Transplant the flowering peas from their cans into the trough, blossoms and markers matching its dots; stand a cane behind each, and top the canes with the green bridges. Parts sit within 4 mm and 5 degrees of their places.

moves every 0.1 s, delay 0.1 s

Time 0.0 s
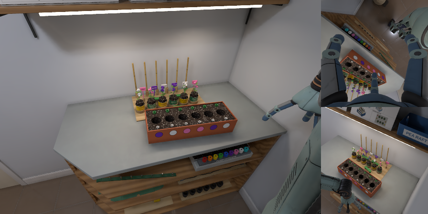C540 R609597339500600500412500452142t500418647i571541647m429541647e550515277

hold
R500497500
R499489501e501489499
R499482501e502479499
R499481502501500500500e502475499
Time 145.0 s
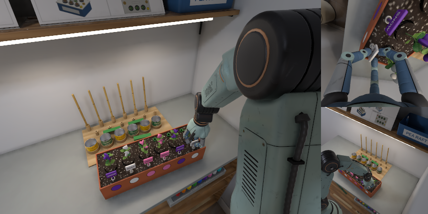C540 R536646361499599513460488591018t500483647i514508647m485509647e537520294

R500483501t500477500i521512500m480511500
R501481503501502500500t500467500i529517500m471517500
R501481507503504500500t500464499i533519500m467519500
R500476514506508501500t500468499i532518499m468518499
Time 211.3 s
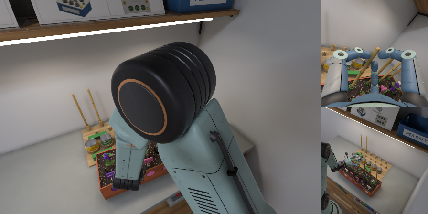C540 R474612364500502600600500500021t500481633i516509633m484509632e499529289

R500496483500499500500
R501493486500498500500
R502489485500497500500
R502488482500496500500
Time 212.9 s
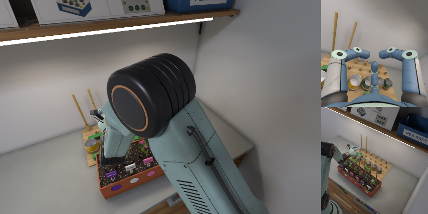C540 R438613382469504595595500531023t500480633i517510633m483510632e495535296

R461506538499491500500
R462506537499492500500
R464506535500492500500
R466505531500493500500
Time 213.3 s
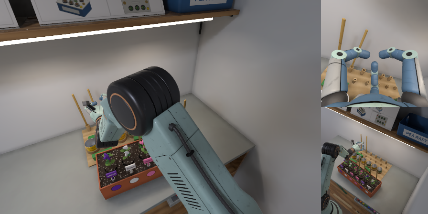C540 R421616397459505591591501541023t500480633i517510633m483510632e490544305

R475504524500495499500
R484502516500496499500
R492501508
hold
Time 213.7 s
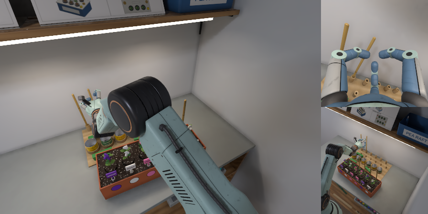C540 R411617406453505588588500547023t500480633i517510633m483510632e487552310

hold
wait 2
R496500506
R491500512
R488501515
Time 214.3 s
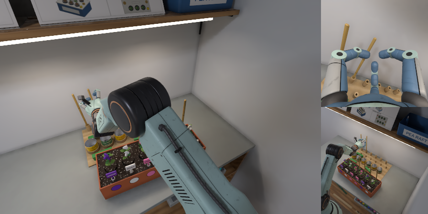C540 R410617408452505588588500548023t500480633i517510633m483510632e487553311

R488501516499500501500
R489500516
R491500515
R493501513
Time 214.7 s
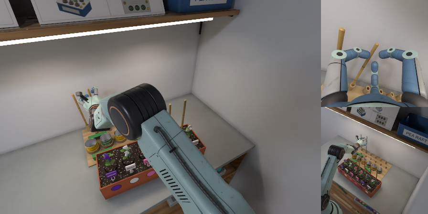C540 R405618414452505588588501548023t500480633i517510633m483510632e485559314

R494501511
R497501507
R499500502
hold
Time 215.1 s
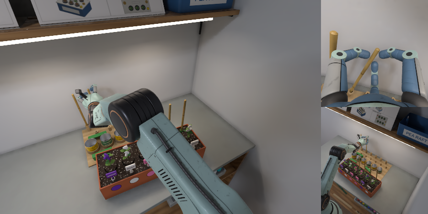C540 R402618419452506588588501548023t500480633i517510633m483510632e483563316

hold
Rt500506500i495497500m504497500
hold
Rt500505500
Rt500499500i495497500m504497500
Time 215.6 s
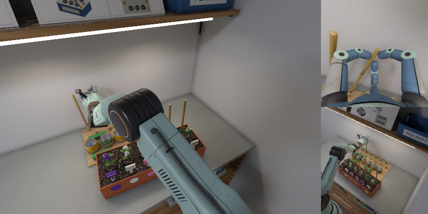C540 R402618419452505588588501548017t500484633i514508633m485509632e483563316

Ri500500499m504497500
Rm504497500
Rm505497499
hold
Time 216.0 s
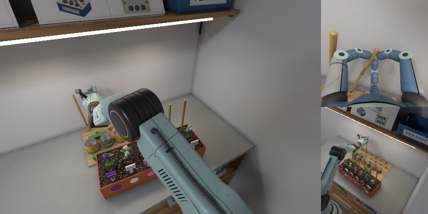C540 R402618419452505588588501548013t500483633i512507632m489507633e483563316

Rm505497499
Rm504497500
Rm504496500
Rt500502498i499499499m501498498
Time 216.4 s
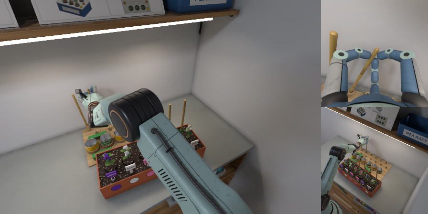C540 R402618419452505588588501548012t500482633i513508632m493506633e483563316

Rt500505498i496498498m503497496
Rt500507496i494496496m505495494
Ri494496496m506495494
Rt500506497
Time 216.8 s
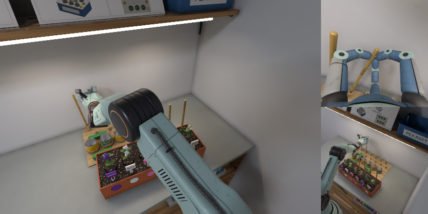C540 R402618419452505588588501548007t500484632i510506631m495506632e483563316

Ri497498498m505494496
Ri496498498
Rm504495497
R501499500
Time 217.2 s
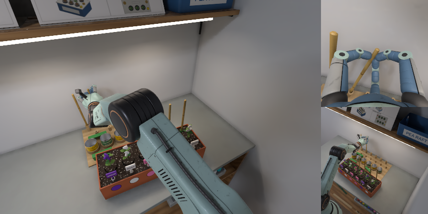C540 R402618419452505588588501548006t500485632i509506630m496505631e483563316

R504496497
R507491495
R508488494
R506486496
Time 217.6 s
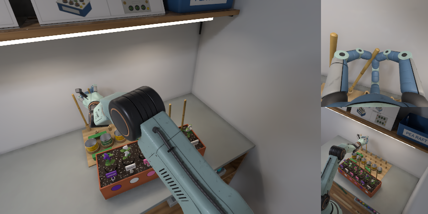C540 R404616418452505588588501548006t500485633i509506630m496505631e485560315

R503479498
R502473498
R506473493500502500500
R511476486500505500500
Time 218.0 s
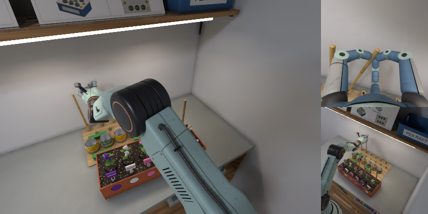C540 R406607416452505588588501548006t500485632i509506630m496505631e488554312

R520481475500506500500
R529485465500505500500
R534488459500505500500
R535491459500505500500
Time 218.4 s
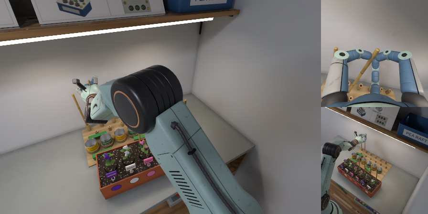C540 R414598406458505591591501542006t500485632i509506630m496505631e493542304

R534493459500505500500
R534493458499506500500
R535492458500506500500
R535493458500506500500
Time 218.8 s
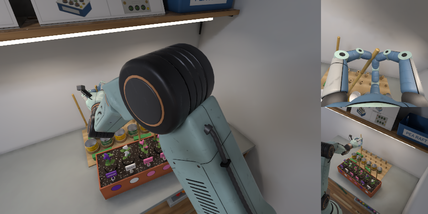C540 R430595388465506594594501535005t500485632i509506630m496505631e501529293

R535493458500507500500
R534493459500507500500
R532493461500506500500
R530494465500505500500
